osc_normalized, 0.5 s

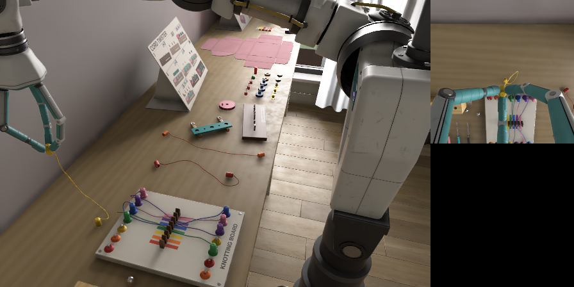R 625 125 248, 0 -1 -100, -43 -90 1, 8, tips 0 -10 198, 9 6 198, -9 5 198. Base. Camera 114 502 645, 28 -76 -59, -93 -36 1

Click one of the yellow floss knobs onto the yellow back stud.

[-0.258, 0.047, -0.581, -0.002, 0.009, -0.001, 0.95, 0.000, 0.000, 0.000, 0.000, 0.000, 0.000, 0.000, 0.000, 0.000, 0.000, 0.000, 0.000]
